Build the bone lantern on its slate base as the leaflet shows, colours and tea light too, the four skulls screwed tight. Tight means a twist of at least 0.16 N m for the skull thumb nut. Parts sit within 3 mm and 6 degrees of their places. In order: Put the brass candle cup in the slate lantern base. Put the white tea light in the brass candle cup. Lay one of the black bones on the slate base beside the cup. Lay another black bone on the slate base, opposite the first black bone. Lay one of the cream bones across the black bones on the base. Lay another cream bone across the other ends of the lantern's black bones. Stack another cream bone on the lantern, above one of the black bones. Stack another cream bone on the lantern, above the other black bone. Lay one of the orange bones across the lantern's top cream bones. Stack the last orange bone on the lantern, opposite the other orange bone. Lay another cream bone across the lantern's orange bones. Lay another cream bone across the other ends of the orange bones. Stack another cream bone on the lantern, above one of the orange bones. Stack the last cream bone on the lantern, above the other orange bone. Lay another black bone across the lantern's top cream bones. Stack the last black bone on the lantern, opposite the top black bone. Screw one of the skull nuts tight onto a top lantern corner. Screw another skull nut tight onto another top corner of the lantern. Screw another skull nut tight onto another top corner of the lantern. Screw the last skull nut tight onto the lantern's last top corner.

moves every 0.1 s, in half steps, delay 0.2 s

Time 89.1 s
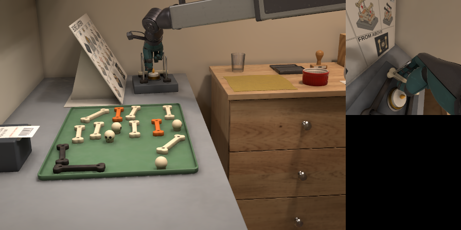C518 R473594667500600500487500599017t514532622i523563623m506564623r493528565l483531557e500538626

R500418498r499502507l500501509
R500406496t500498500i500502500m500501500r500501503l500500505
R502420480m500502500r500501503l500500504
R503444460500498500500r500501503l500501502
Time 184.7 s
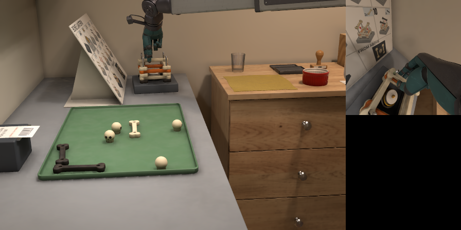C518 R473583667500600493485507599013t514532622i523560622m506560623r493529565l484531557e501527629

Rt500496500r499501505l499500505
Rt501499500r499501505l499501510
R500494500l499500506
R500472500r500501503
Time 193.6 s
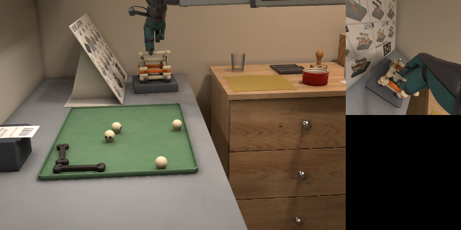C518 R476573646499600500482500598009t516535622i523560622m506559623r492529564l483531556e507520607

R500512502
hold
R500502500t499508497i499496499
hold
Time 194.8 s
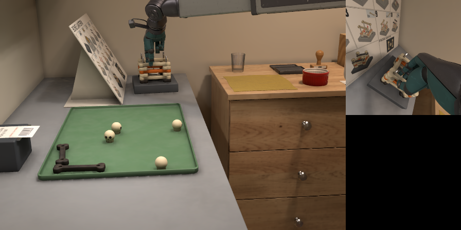C518 R476582646499600500482500598012t515533622i523560622m506560623r492529565l483531556e506528607

Rt500497500i500503500m500503500l501500500
Ri500503500m500503500
Rt500497500i500503500m500504500r500500503l500500502
Ri500502500m500503500r500499505l500500508
R500494502r499502509l499500506
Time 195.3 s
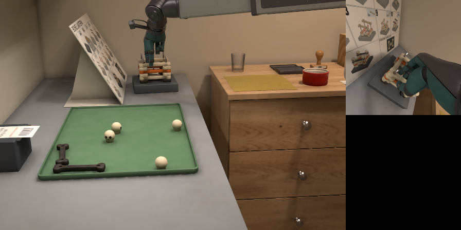C518 R476583646499600500482500598019t515530622i523564623m506564623r492528566l483531557e506528607

R500470500t500499500i500501500r499501506l499501507
R498446496500498500500r500501504l500500504
R494438482500494500500r500502505l500501508
R489448462500488500500r500501503l500500506
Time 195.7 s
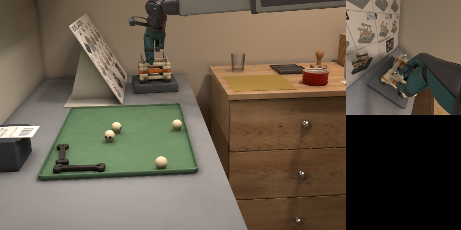C518 R476575645499600500481500598021t515529622i523565623m506565623r492529574l482531565e507523606

R479470430500480500500r500501503
R470490405500472498500r500501501l500501502
R466502385500466500500l500501502
R464506375500462500500
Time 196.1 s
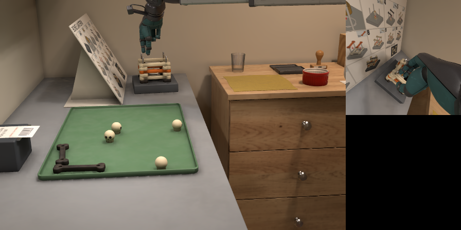C518 R471569629500600500465500594021t515529622i523565623m506565623r492531578l482532570e507517595

R462508373498462500500
R462510373498462500500
R462510371498462500500
R462510371498462500500
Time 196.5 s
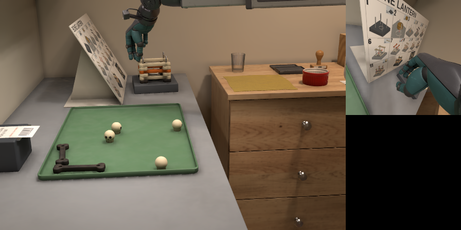C518 R464571605500600500443500582021t515529622i523565623m506565623r492532578l482532570e506518576

R460510371498460500500
R462510371498460500500
R462510371498460502500
R462510371498462502500
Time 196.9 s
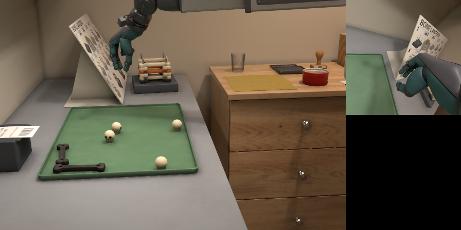C518 R456573577501600501422500563021t515529622i523565623m506565623r492532578l482532570e504520557

R460510373498462500500
R460510371498462500500
R460508373498462500500
R460508371498460500500
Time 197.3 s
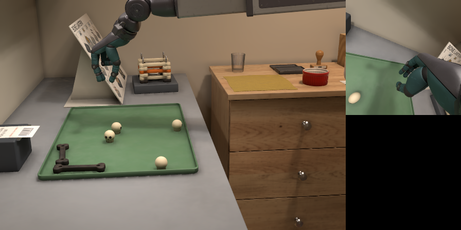C518 R448575550500600501408500539021t515529622i523565623m506565623r492532578l482532570e500522540

R462508373498460502500
R462508373498462502500
R462508373498462500500
R460510373498462500500
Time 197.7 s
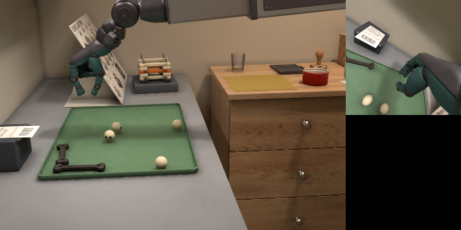C518 R439577518500600501400500508021t515529622i523565623m506565623r492532578l482532570e493523523

R462510381498464500500
R466514393498466500500
R475530420496474500500
R483546448496484500500
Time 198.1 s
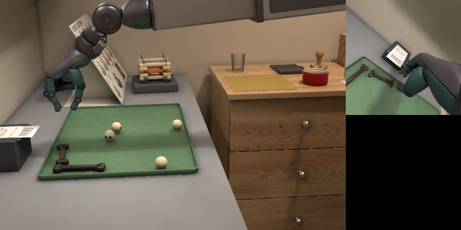C518 R432579494500600501402500483021t515529622i523565623m506565623r492532578l482532570e484525507

R492552476
R496546494
R498528502
hold
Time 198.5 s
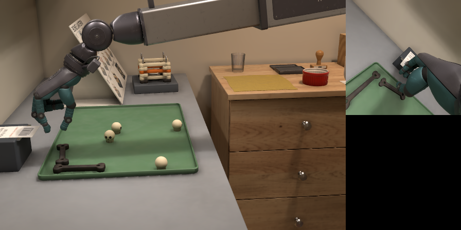C518 R430589489500600500402500478021t515529622i523565623m506565623r492532578l482532570e481534503

hold
R500500502
hold
R502506502
R506524506500498502500
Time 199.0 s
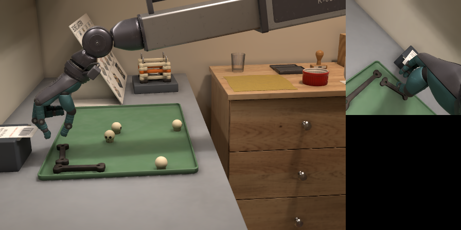C518 R430590489500600500402500478021t515529622i523565623m506565623r492532578l482532570e481535503

R508544510
R510550512500498500500
R508548510
R504540506
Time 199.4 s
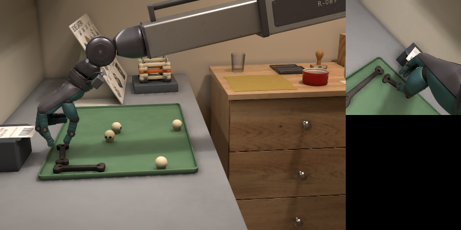C518 R432599490500600500403500477021t515529622i523565623m506565623r492532578l482532570e482542505

R500530502
R500516502
hold
Ri501502500
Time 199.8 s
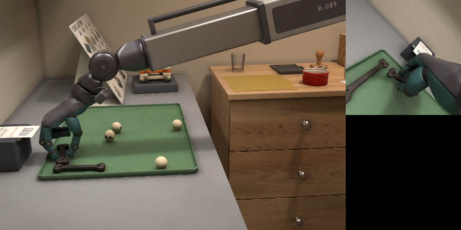C518 R432604491500600500403500477021t515529622i523565623m506565623r492532578l482532570e483547505

Rt500503500i501498500m500496500
Rt500505500m500495500
Ri500497500m500495500
Rt500504500i500497500m500495500
Rt500504500i500497500m500495500
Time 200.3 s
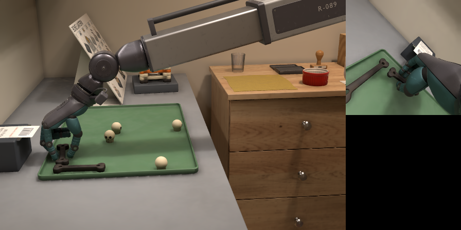C518 R432604491500600500403500477014t515533622i524563623m506561623r492532578l482532570e483547505

Ri500497500m501500500
Rt500499500i500497499
Ri500495499
Rt500502499i499500500m500498499
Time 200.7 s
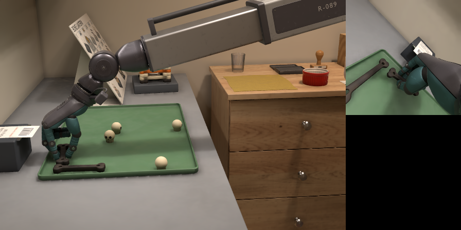C518 R432604491500600500403500477011t515534622i524560622m507561623r492532578l482532570e483547505

Rt501507498i499499500m499496499r500499498l500500499
Rt501512496i499497499m499494498r500499496l501499496
Rt501512496i499495499m499494498l502499496
R500500502r500499496l502499496
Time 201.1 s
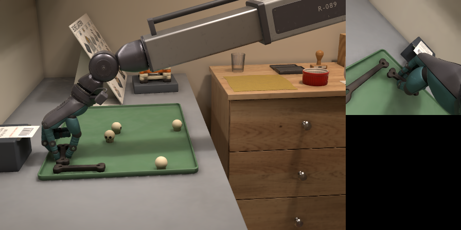C518 R432604491500600500403500477009t515535622i524560622m506559623r492531576l482532568e483547505

Rt501510497r500499496l502500496
Rr500499496l501499496
Rr500499496l501499496
Rr500499496l500499496
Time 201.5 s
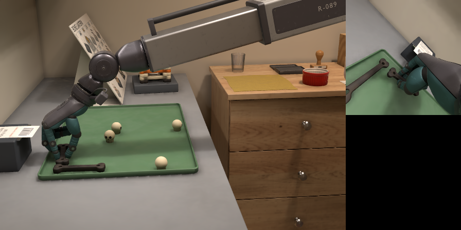C518 R432604491500600500403500477009t515535622i523559622m506559623r492530572l484531563e483547505

R500482502
R500454502m500494497r500499496l500500498
R500422502t500510496r500499496l501501498
R502400502
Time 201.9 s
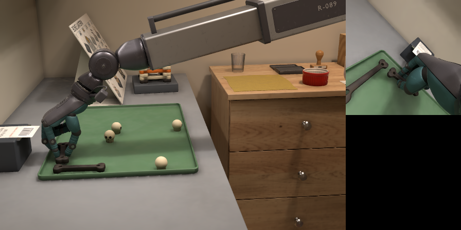C518 R432600491500600500403500477009t515535622i523559622m506559623r492529569l483530559e483544505

R504400512r500500496l500501498
R506418528
R511446556
R517468586
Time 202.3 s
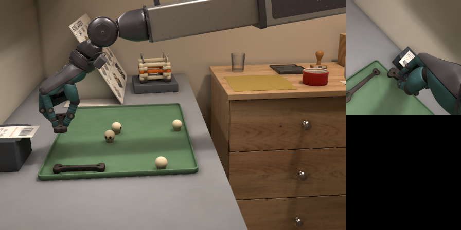C518 R433579494499600500403499477009t515535622i523559622m506559623r492528565l483531557e484527507

R524484612
R528490628500502500500
R528490634
R528490638
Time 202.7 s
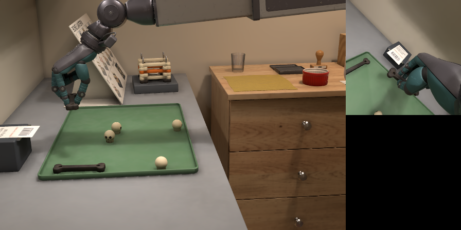C518 R439576518499600500403499477009t515535622i523559622m506559623r492529565l483531556e489523526

R530490635500502500500
R530490635
R530490635502502500500
R528490636
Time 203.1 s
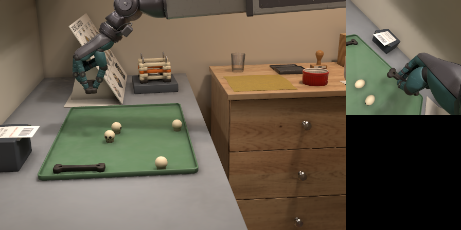C518 R445574547499600499402499478009t515535622i523559622m506559623r492529565l483531556e496521550

R530490635502502498500
R530490635
R530490635500502500500
R530490635500504500500
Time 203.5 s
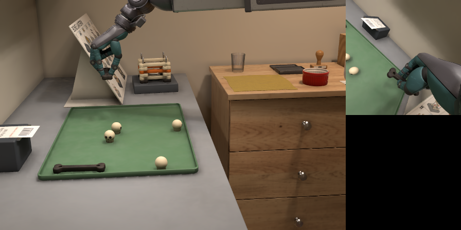C518 R451572572499600500402499479009t515535622i523559622m506559623r492529565l483531556e501519573

R530490635
R530490635
R528490634502502500500
R528490636
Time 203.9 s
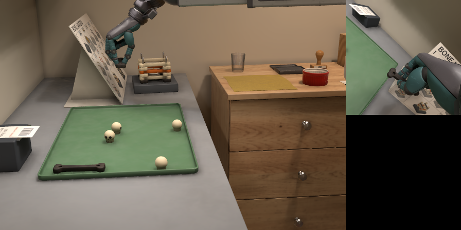C518 R458569604499600499402499481009t515535622i523559622m506559623r492529565l483531556e506518598

R530492635
R530496635502502498500
R528502628
R526506618500502500500
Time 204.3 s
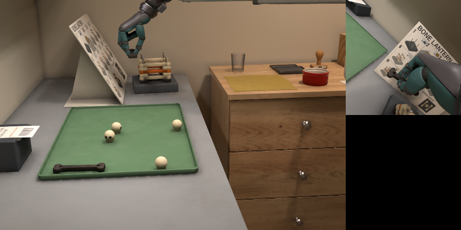C518 R464568629499600500402499482009t515535622i523559622m506559623r492529565l483531556e511516623

R522510598
R515510572502502500500
R509506542
hold
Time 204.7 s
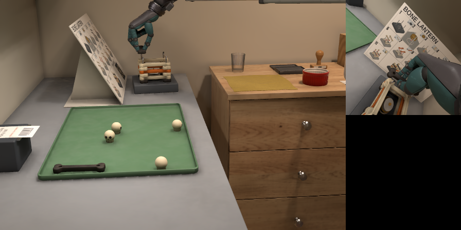C518 R468570650499600500401499483009t515535622i523559622m506559623r492529565l483531556e514518641

hold
hold
hold
hold
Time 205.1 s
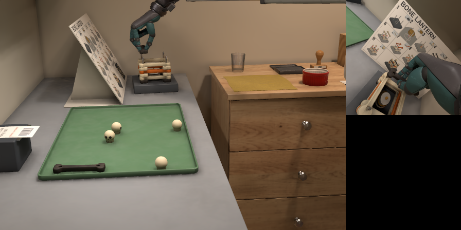C518 R469570652499600500401499483009t515535622i523559622m506559623r492529565l483531556e514518643

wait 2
R496508498500502500500
R496516496500504500500
R498516498
R500512500
R500512500
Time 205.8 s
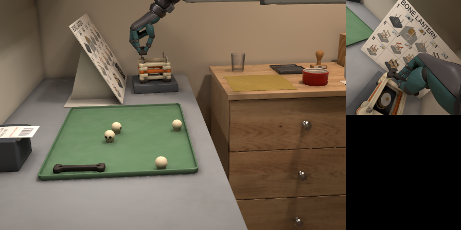C518 R468572651499600500401499485009t515535622i523559622m506559623r492529565l483531556e514520642

R500512500
hold
Rt500509497i500497499r500500498
R498500500
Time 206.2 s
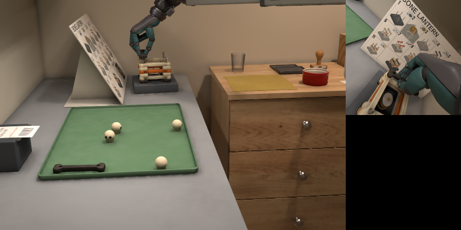C518 R468575651499600500401499485009t515535622i523559622m506559623r492529565l483531556e514522642

hold
R500504500t500507498i500498499m500495498
R500518500t500502500i500499500m500498500r499500500
R500530500t500499500i500501500m500501500r500500501
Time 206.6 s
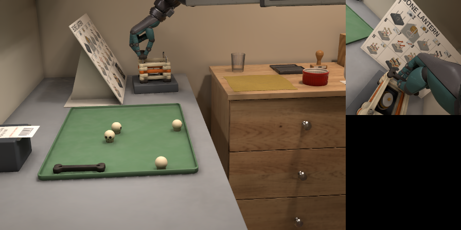C518 R468575651499600500401499485009t515535622i524559622m506559623r492528564l483531556e514522642

R500524500
Ri500502500m500501499
Rt500499500m500501500r500500499
Rt500497500i500503501m500504500
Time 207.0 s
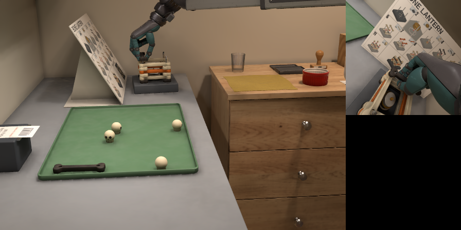C518 R468579651499600500401499485011t514533622i524560622m507560623r492528565l483531556e514526642

Rt500495500i500505500m500506500r500500503l500499504
Rt501497500m500505500r499501506l499500505
Ri500503500l499501510
R498498502r499503506l500500507
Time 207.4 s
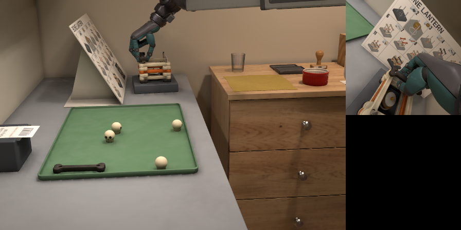C518 R468579651499600500401499485020t514530622i524564623m507565623r492528568l483530559e514526642

R500490502r500502505l501500506
R500482500t500502500i500496499m500499500r500502506l500501506
R500486500t500505500i500493499m500496500
hold
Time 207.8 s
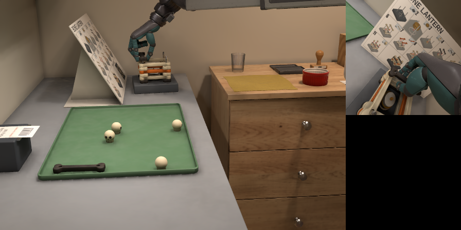C518 R469578651499600500401499485021t515529622i524565623m507566623r492531574l482531566e514524642

Rt500505500m500496500
Rt500504500i500497499m500495500
Rt500499500i500501500
Rm500495500
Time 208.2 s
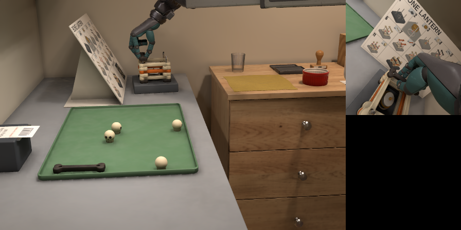C518 R468577651499600500401499485012t515534622i524560622m507561623r492532578l482532570e514524642

Rt500504499i499502501m500500499
R500500500t501510497i499499500m499498499r500499497l501500499
Rt501514495i499497499m499497498r500499496l502499496
Rt501511496m499495498
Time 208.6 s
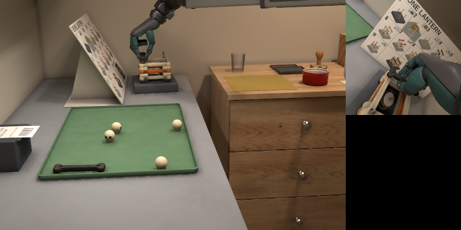C518 R468577651499600500401499485012t515533622i524561623m507559623r492532578l482532570e514524642

Ri499496499m500493497r500499496l502499496
Rt501509497r500499496l502500496
Rr500499496l501499496
Ri500496499r500499496l501499496
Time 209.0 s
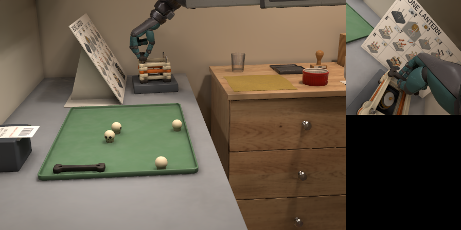C518 R469577651499600500401499485009t515536621i523561622m506560623r492531574l483531565e514524642

Rr500499496l500499496
hold
R500502502r500499496
R500506502r500499496l501501499
R500510502
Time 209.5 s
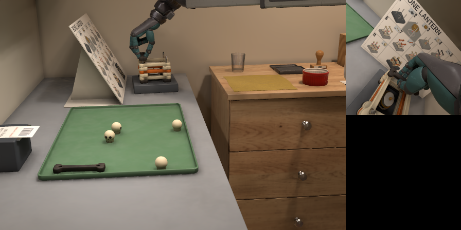C518 R469577651499600500401499485009t515536622i524560622m507560623r492529568l483530559e514524642

R500510500r500500496l500501499
R500510500
R500508500
R500506500
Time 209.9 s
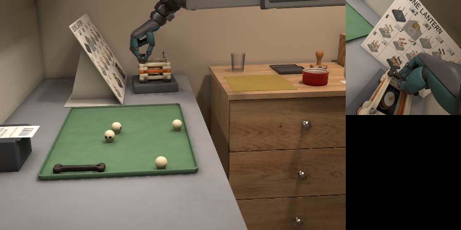C518 R469579652499600500401499485009t515536622i524560622m507560623r492528566l483530557e514526642

hold
hold
hold
Rt500505499i500498500m500497499
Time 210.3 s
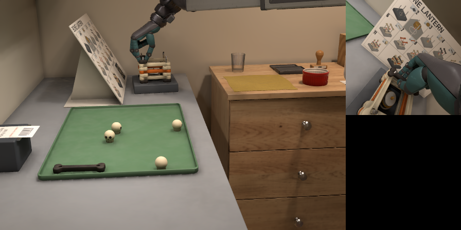C518 R469580652499600500401499485009t515536622i524560622m507560623r492529565l483531557e514526642

R500502500t501500500i500501500m500499500r500500501
Rt500499500m500501500r500500501
Ri500501500r500500499
Rt500499500i500501500m500501500r500500499
Ri500502500m500502500
Rt500496500i500504500m500504500
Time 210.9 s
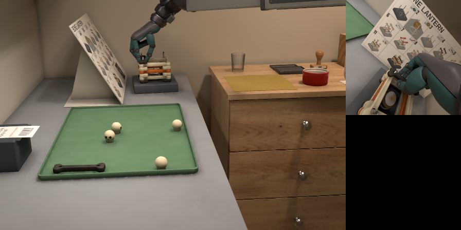C518 R469580651499600500401499485012t516534622i524562623m507561623r492529565l483531557e514527642

Rt500497500i500503500
Rt500496500m500503500r500500503l500500502
Rr499501505l500500505
Rr499501505l500499507
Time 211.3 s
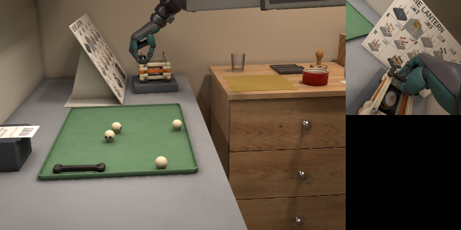C518 R469580651499600500401499485019t515531622i524565623m507565623r492529566l483531557e514527642

Rl500501509
Ri500501500r500501503l500501506
Rr500501503
Rr500501503
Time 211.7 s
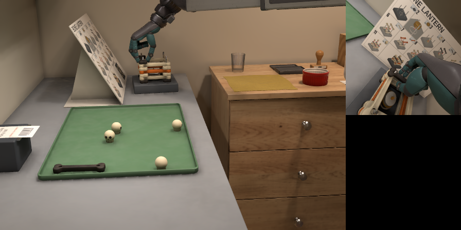C518 R469580651499600500401499485021t515530622i524565623m507566623r492530573l482531565e514527642

Rr500501503l500501502
Rr500501503l500501502
R498486500l500501502
R498460498l500501503
R498446482500496500500i500499500
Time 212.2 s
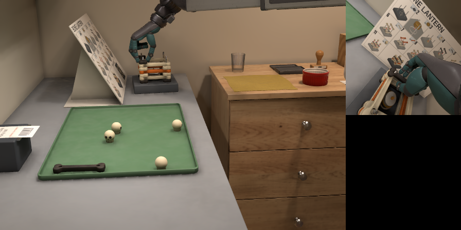C518 R469579652499600500401499485021t515530622i524566623m507566623r492531577l482532568e514526642

R497452460500490500500
R493472432498484500500
R490490402498478500500
R486506380500472500500
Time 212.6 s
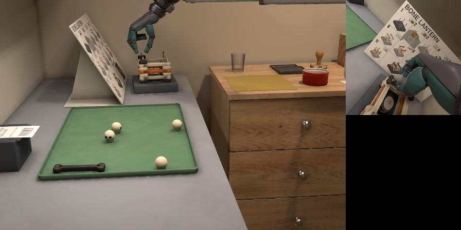C518 R468570643499600500402499479021t515530622i524565623m507566623r492532578l482532570e513518636

R486516370500470498500
R486522366500468498500
R486522368498468500500
R486522364498468500500
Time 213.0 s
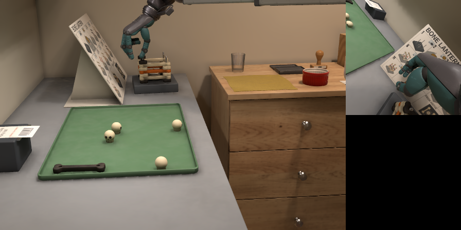C518 R465573613500600501410500456021t515530622i524565623m507566623r492532578l482532570e509520617

R486522368498470500500
R486522366498470500500
R486522366498468500500
R486522366498468500500
